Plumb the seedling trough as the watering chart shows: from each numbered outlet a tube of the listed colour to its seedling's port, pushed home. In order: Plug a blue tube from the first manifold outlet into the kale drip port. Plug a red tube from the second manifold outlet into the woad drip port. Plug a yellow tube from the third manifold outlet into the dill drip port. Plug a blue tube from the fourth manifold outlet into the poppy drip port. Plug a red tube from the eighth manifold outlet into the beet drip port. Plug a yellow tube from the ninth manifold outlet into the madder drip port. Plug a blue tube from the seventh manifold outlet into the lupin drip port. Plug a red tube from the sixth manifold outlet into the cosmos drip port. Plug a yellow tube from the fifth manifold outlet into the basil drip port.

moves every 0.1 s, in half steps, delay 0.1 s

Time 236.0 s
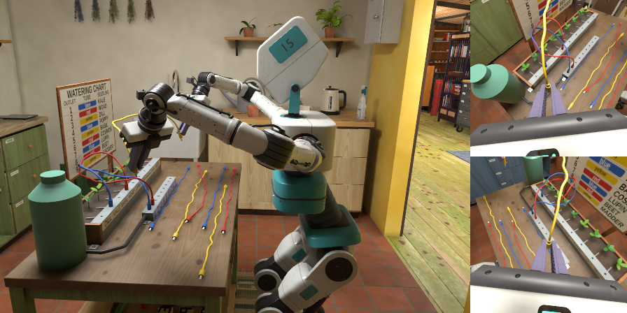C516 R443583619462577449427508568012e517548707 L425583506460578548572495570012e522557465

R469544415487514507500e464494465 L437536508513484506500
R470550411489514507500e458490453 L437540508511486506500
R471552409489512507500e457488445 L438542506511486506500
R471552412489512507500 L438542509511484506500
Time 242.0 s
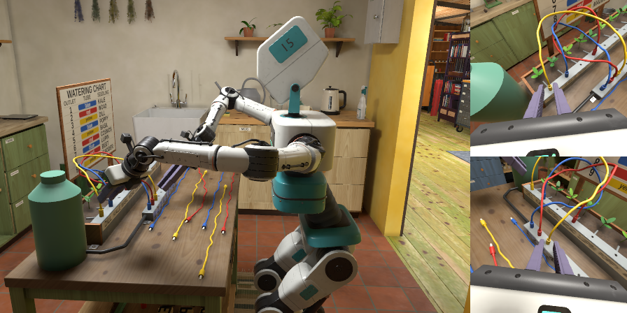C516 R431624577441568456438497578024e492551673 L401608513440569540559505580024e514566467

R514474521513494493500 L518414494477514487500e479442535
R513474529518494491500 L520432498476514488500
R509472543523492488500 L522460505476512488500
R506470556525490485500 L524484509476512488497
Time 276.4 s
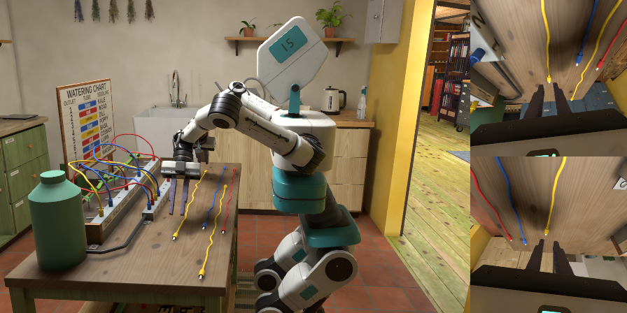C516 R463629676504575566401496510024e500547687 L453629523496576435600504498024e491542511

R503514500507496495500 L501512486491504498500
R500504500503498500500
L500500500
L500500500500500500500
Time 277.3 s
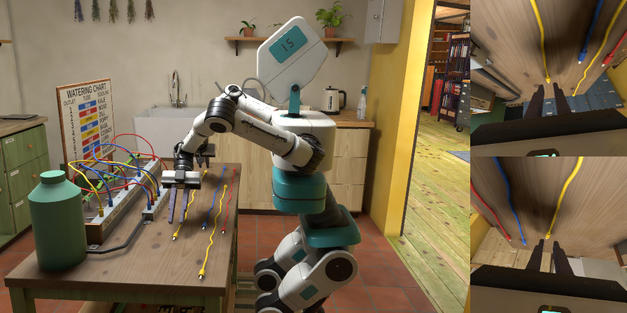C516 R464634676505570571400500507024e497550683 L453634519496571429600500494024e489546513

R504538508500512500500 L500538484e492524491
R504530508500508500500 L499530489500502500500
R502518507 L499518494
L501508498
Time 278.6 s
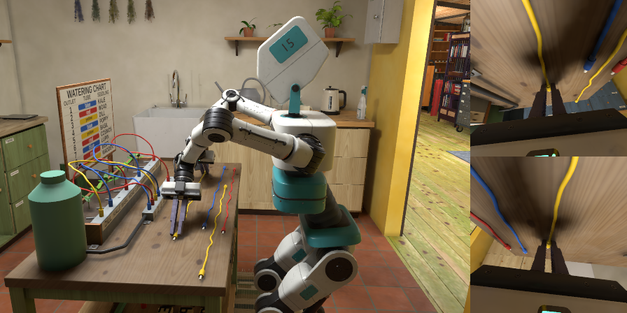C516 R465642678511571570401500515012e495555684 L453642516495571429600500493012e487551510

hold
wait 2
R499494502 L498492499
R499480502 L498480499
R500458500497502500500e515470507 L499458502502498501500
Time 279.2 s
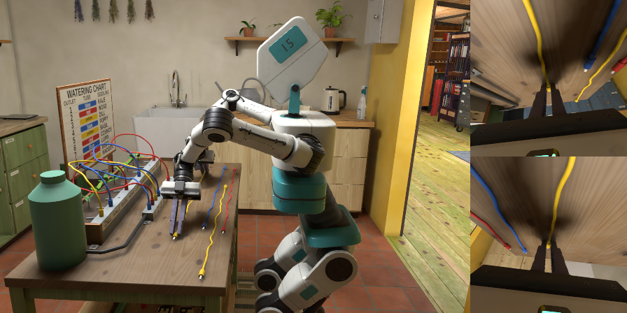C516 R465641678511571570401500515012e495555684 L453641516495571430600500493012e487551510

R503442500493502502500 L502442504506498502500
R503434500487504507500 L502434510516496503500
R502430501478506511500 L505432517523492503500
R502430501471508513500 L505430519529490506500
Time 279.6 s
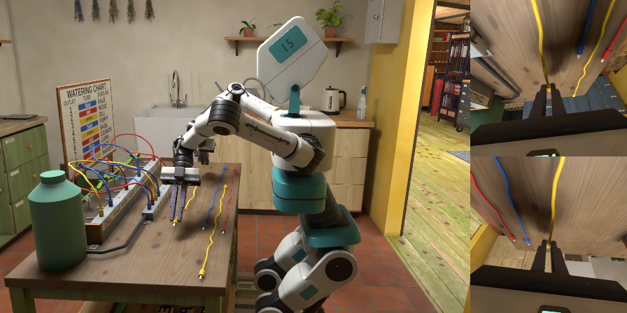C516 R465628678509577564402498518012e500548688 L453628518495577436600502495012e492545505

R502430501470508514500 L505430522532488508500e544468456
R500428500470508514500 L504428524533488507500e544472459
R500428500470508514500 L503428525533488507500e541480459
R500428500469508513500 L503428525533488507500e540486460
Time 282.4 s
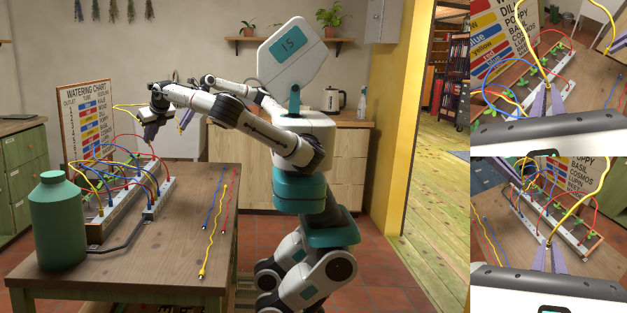C516 R438586658457575450436513576012e534555720 L415583600464575555573487567012e493541508

R481510435493508505500 L463504599509492505500e481504587
R481510435493508505500 L465504597507490503500
R481514438493506505500 L466506596506490505500
R483522448493506505500 L472514583505494507500
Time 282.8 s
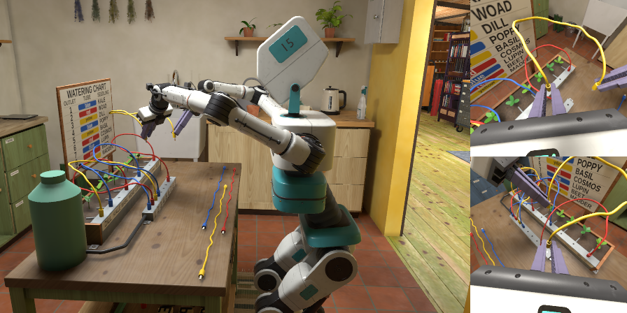C516 R433588643452571449440515578012e530553717 L407584622458571556569485571012e488543528

R486532460498504506500e486496491 L475524562502496507500
R491548477502502507500e493502497 L484540536499496507500
R495558491505500507500e496506499 L493554515497498507500
R498566499506500505500 L496558502494500508500
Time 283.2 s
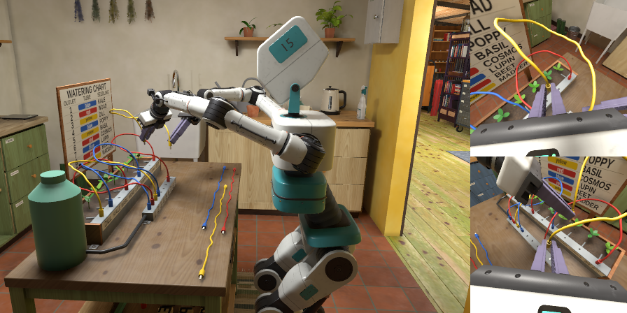C516 R431599636447569451441512580012e526553715 L403593634453569555568488573012e486549542

R498568499506500505500 L496558499492500506500e497508503
R497570500506500505500 L497560500493500505500e498508506
R497570500508500506500 L500562500493500505500e498508506
R499566502508500506500 L498560499495500506500e498510506
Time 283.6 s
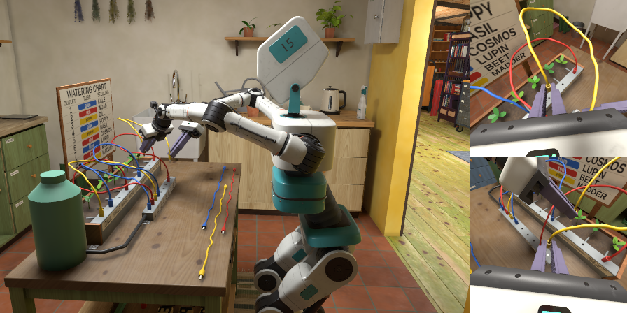C516 R430612636445569454441506580012e525556716 L402605634450569552568494573012e485551542

R500560500506500505500e489530504 L498552499495502506500
R499546502505500504500 L500540500493502505500
R499530502 L497526500
R500514500502500501500 L500512500
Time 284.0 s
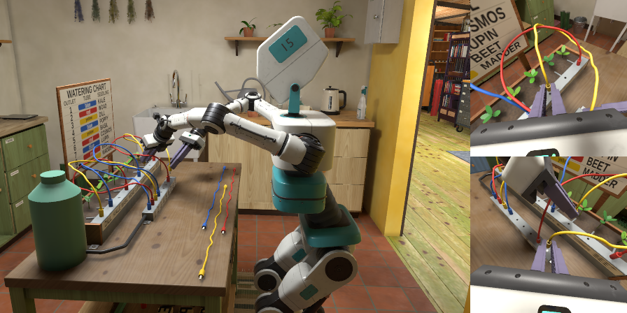C516 R430624636442569456440501580012e522560716 L402615634448569550569500573012e485553544

hold
L500500500
hold
L500500500
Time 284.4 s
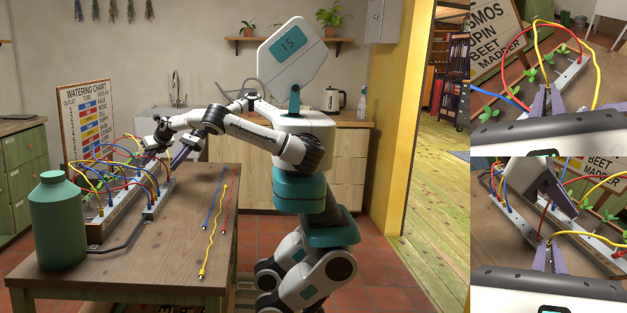C516 R430625636442569457440500580012e522561716 L402616634448570549569500573012e485553544

hold
hold
hold
hold
hold
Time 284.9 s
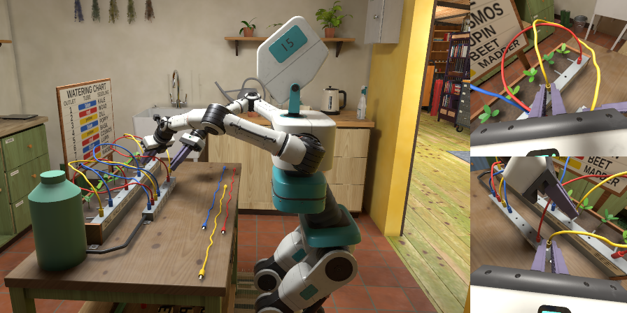C516 R430625636442569457440500580012e522561716 L402616634448570549569500573012e485553544

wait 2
R500508500 L500508500502500501500
R500516500503500500500 L501514498
R499518502 L501518498
R500514500 L500514500
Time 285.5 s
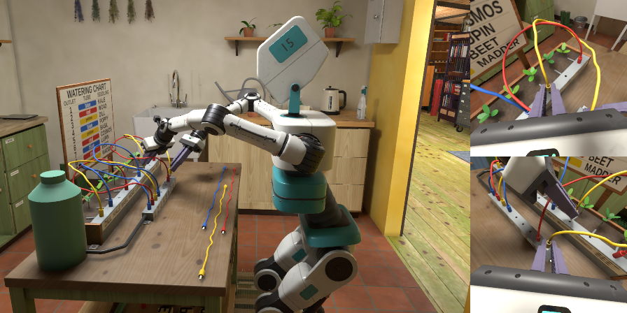C516 R430626636442569457440500580012e521561715 L402618634447569550569500573012e484554544

R500514500 L500514500499500502500
R502514501 L500512500
L500508500
hold
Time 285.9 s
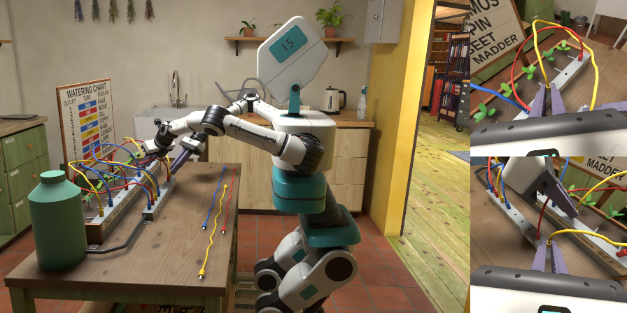C516 R430629636442569457440500580012e521562715 L402620634447569550569500573012e484554544

hold
hold
R502520501 L501520498
R503534503 L503534497
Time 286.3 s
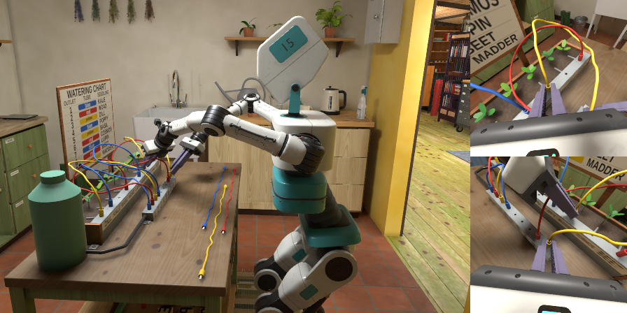C516 R430629636442569457440499580012e521562715 L402620634447569550569500573012e484554544

R505538504e497522503 L504540495
R506540505e497524503 L505542494e494518498
R500544503 L501546498e493526502
R496538499 L499538502e492528506
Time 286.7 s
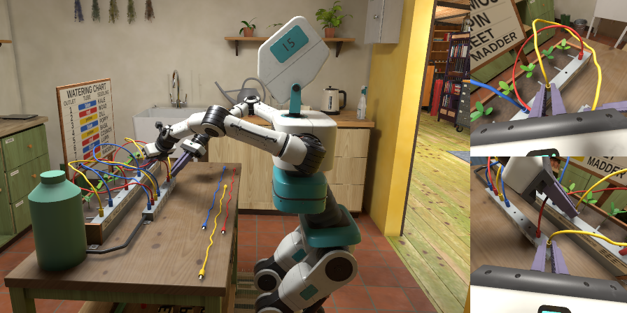C516 R430632636440567456440499580012e521566716 L402623634445566551569501573012e484555544

R497526500 L499526502e498516506
R500512503 L501512498
R502502501 L501502498
R502494501 L503494497
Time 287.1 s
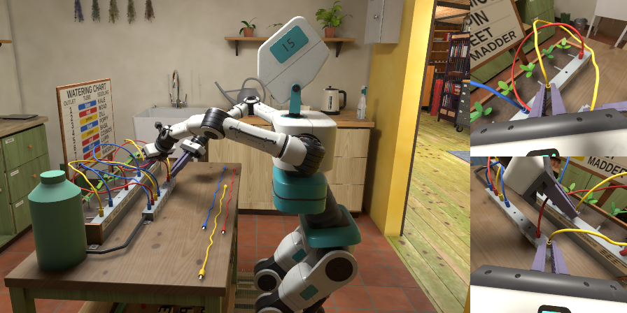C516 R430632636441568456440499580012e521566716 L402623634446567551569500573012e483557543

R502496501 L501496498498498499500
R500498500 L501498498
hold
hold
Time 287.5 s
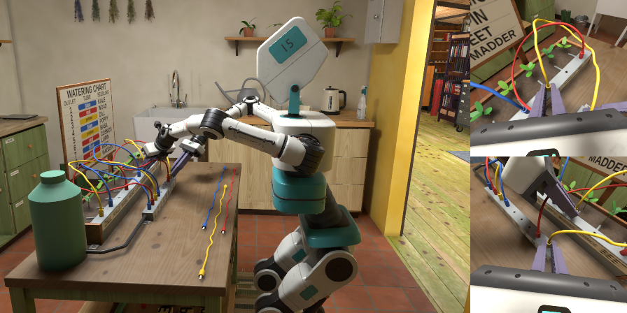C516 R430632636442570457440500580012e520565716 L402623634447569550568500573012e483557544

R500500500500500500512 L501500498500500500512
hold
hold
hold
R502500501
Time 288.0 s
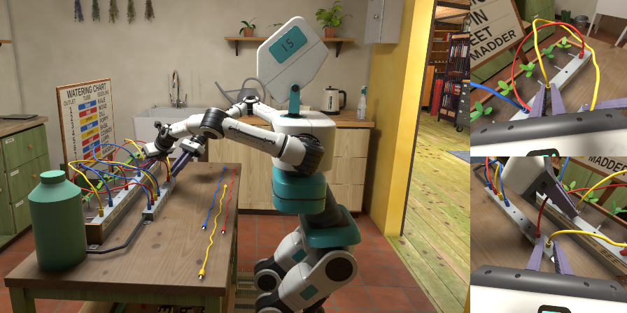C516 R430632636442570457440500580024e520565716 L402623634447568550568500573012e483557544

hold
R502498501 L501498498
R506490505501498498500 L507486495498500499500
R512480510504498498500 L512472489497502497500
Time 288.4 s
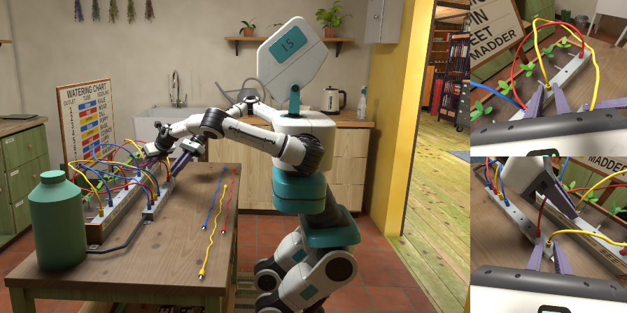C516 R430632636442570457440500580024e521565716 L402623633447569549568500573024e483556543

R520470514507496498500 L518448484493504497500
R523466516509496495500 L522426479485506496500
R523468516511494493500 L518408481481508492500e516462505
R520472514511494493500 L515406484478510490500
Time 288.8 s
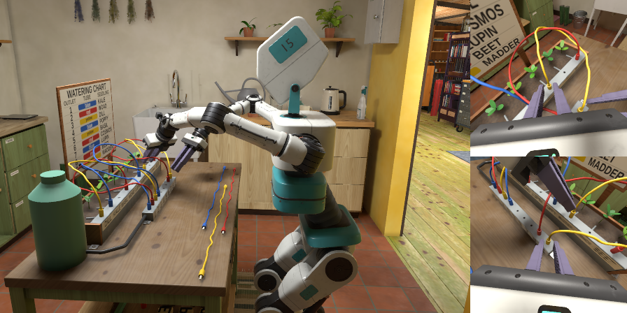C516 R434626639445573459438497579024e524563718 L406612630450573547570503571024e485550540

R519474515513494493500 L521414484476512491500
R523472516518492491500 L530428476476512491500
R534468522520490488500 L544456461475512490500
R543468527524490486500 L558484451475512490500
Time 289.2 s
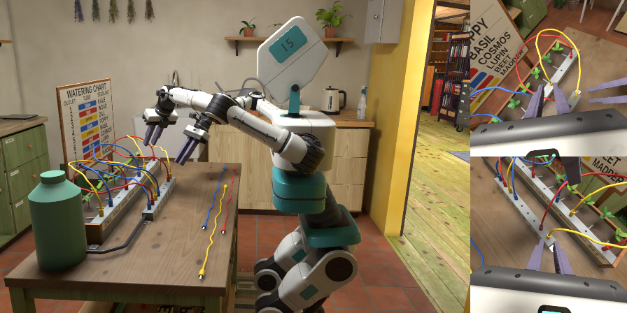C516 R439619642451580465434493575024e526559718 L411593626459583537576510564024e489544545

R547468531528488484500e506464489 L565504442475510490500e517462463
R550466533531486484500 L570512436475510490500e520462457
R553464536532486482500 L574516434476512488500e517468454
R553464536531486481500 L574518434476512488500e517472457
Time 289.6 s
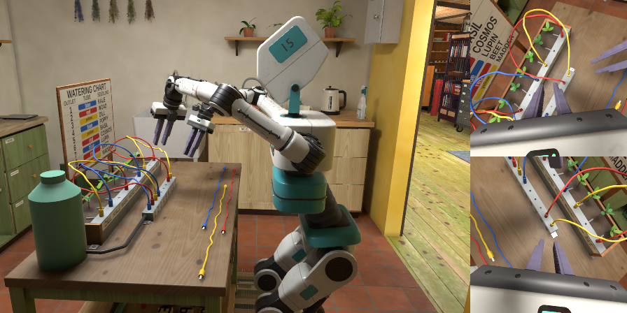C516 R449612649463590478426486566024e528553716 L425592614467591524582515554024e492536538

R552464537530486483500 L573518433475510490500e517474463
R552468537531486484500 L573520433473510489500e518478465
R550482540532486482500 L568526429473512489500e514484467
R544500544532486482500 L562534424472512487500e511490470
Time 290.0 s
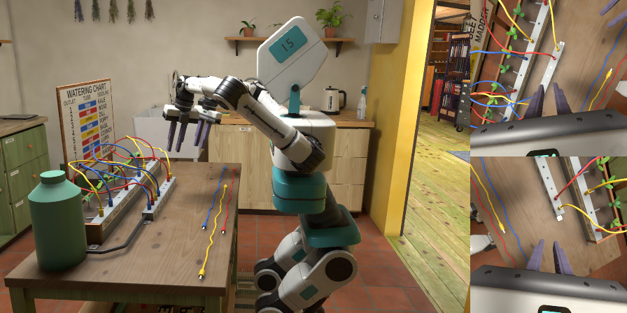C516 R461604657476597495418482554024e529546714 L441595599476597509588518544024e496530529

R542518547532486482500 L556542419470514486500e507494472
R539532550531486484500 L551548415470514486500e503498474
R537538553531488484500 L548550413470514486500e502502476
R537538553531488481500 L548548413469514488500e502504478
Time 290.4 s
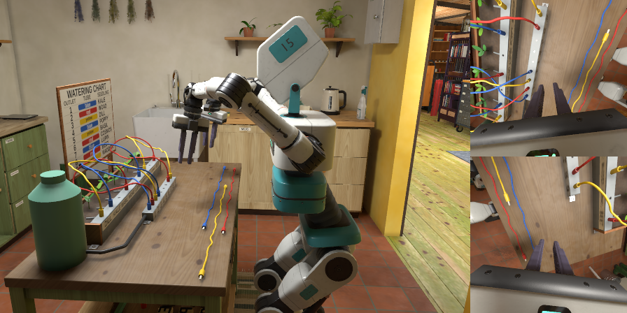C516 R470607667487598517410481540024e528543712 L454604582484598490594518530024e498529522

R538538552531486481500 L548546413469514488500e501502483
R538538552531486484500 L547546414469514488500e501502486
R536538550531486484500 L544546414469514488500e499506489
R534538551531486484500 L544548417470512486500e495508493
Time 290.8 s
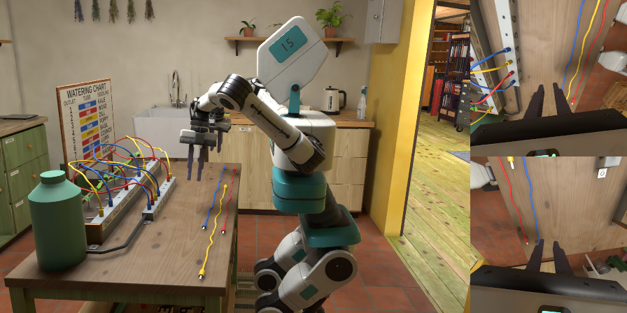C516 R478615679497592538405486527024e527544711 L464614563491595469598515516024e499529517

R529540547531486484500 L538548422470512486500e489510504
R524544540528486484500 L530548432469514488500
R519546534528488484500 L521550445470514489500
R513546529527488486500 L514546455473512489500
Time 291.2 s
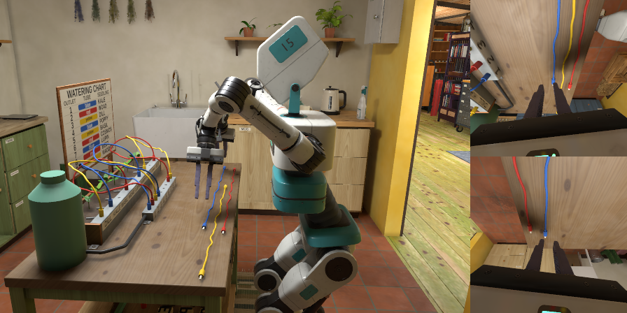C516 R485624689502581558401493514024e522546710 L472625546495586449600507503024e497531517

R508536519519490490500 L509536466479510491500
R506522512511494493500 L506524479487506494500
R502510507505496497500 L503510490
R502504501
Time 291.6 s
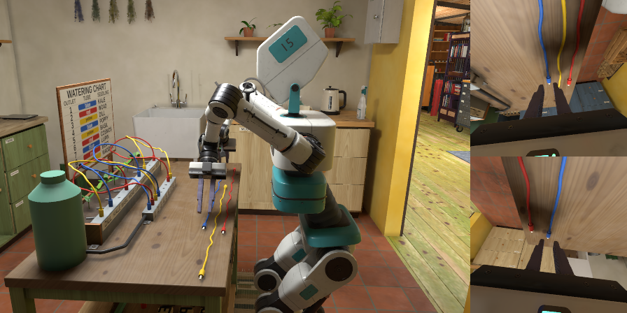C516 R487632694504571570400500506024e514548705 L475633538496577436600501495024e492536522

R500500500500500500500 L500500500500500500500
hold
hold
hold
